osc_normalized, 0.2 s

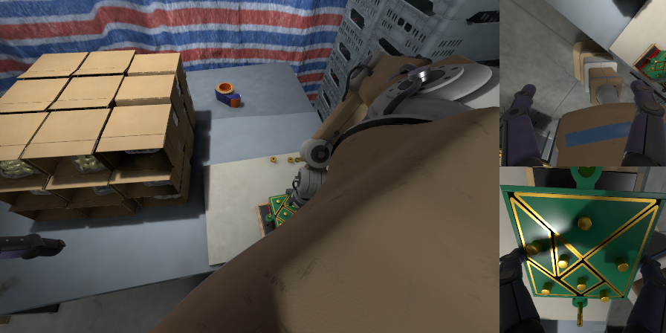R 114 -349 104, 0 0 -100, -79 61 0, 126, tips 0 -83 141, 0 81 142. L 254 127 554, 0 0 -100, 0 -100 0, 126, tips 0 75 146, 0 -74 147. Base. Head -48 56. Camera 61 -55 779, 37 -41 -83, -74 -67 0

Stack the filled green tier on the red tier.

[-0.005, 0.004, -0.029, 0.000, 0.000, 0.000, -1.00, 0.000, 0.000, 0.000, 0.000, 0.000, 0.000, 0.000, 0.000, 0.000, 0.000, 0.000, 0.000, -1.00, 0.000, 0.000, 0.000, 0.000, 0.000, 0.000, 0.000, 0.000, 0.000, 0.000, 0.000]
